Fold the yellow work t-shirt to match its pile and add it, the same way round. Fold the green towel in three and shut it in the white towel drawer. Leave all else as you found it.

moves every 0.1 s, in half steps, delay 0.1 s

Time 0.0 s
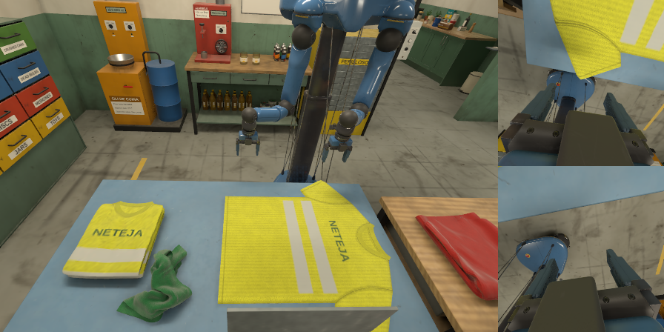C541 R510693503500600500400500496094e564651560 L617678476500600500400500496094e659642540

hold
R501484490494500500500
R500460474484500499500
R501446464478500500500
R501442462478500500500
R501442462478500498500
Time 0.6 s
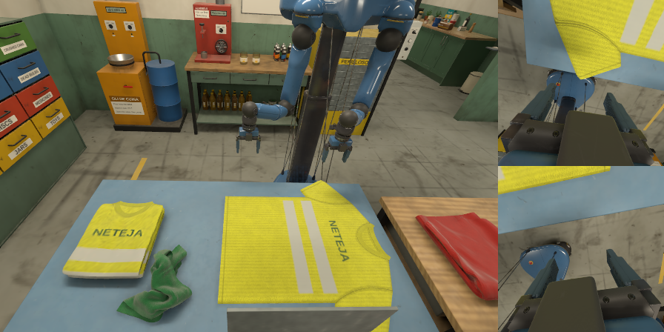C541 R510684497500599488400500496094e563650559 L617678476500600500400500496094e659642540

R501442462478500498500
R501444462478500500500
R501442462478500500500
R501442464478500498500
R501442464476500498500
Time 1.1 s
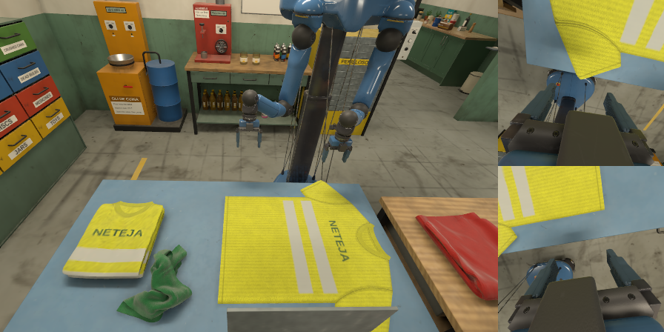C541 R510668486501594467400500497094e560650556 L617678476500600500400500496094e659642540

R501442462476500500500
R501442462478500500500
R501440464478500498500
R501440464478500498500
R501440462478500500500
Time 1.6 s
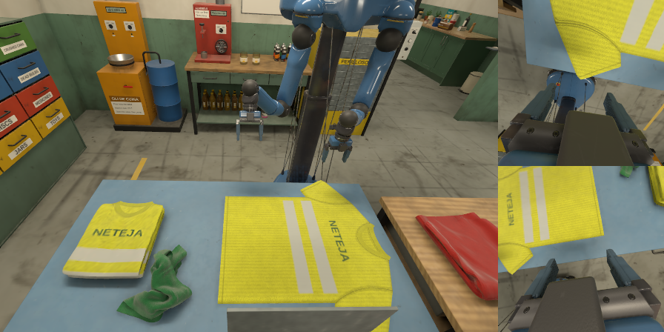C541 R511652476502585447400500497094e556648553 L617678476500600500400500496094e659642540

R501440462476500500500
R500456474482500499500
R499482490
hold
hold
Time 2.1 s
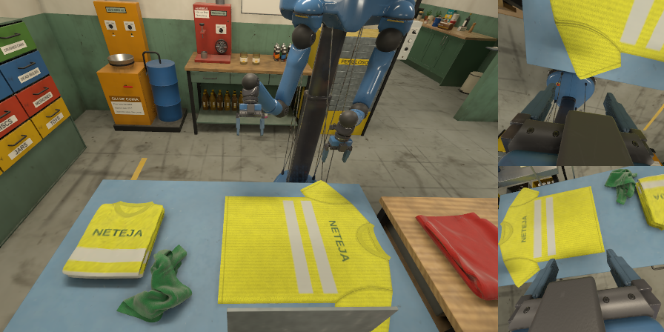C541 R511641469502577436400500497094e553647550 L617678476500600500400500496094e659642540

B500499500
B503494500
B507484500
B512472500
B516462500
B520454500
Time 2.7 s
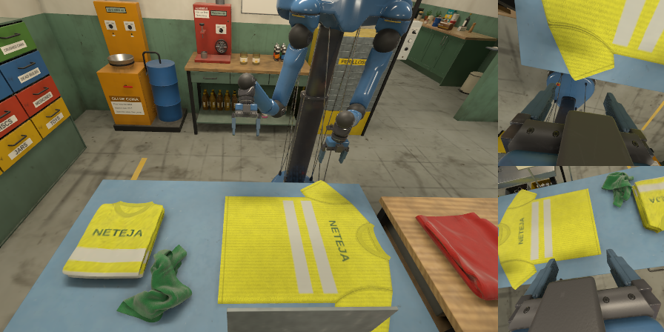C541 R504640466502576436400499497094e547647547 L610678473499600500400499496094e653642537

B523448500
B525444500
B525443501
B525443501
B524444500
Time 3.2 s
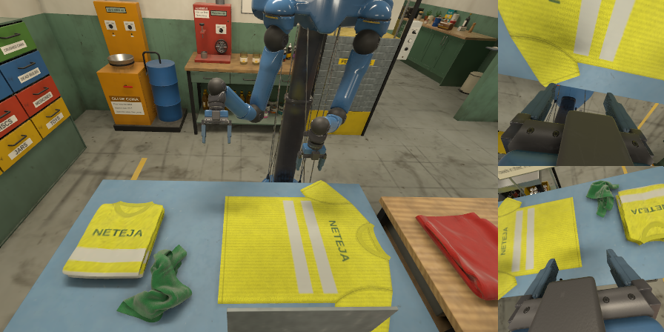C541 R472641451502577436400500497094e518647533 L579678457500600500400500496094e624642523

B522448500
B520454500
L502498502 B517461500
B513470500
B509480500
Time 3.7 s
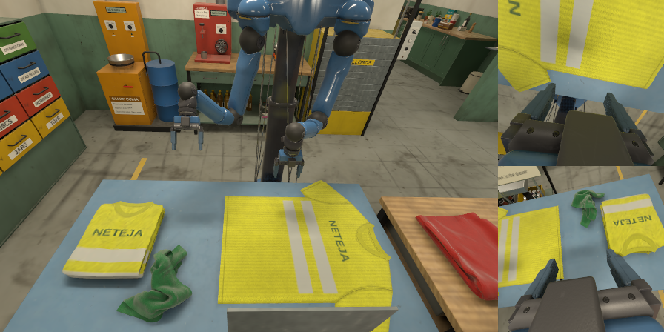C541 R446642438503577436400501496094e491647520 L552678445500600500400500496094e597642510

B504491500
B503498500
B506501500
B513500500
B520500500
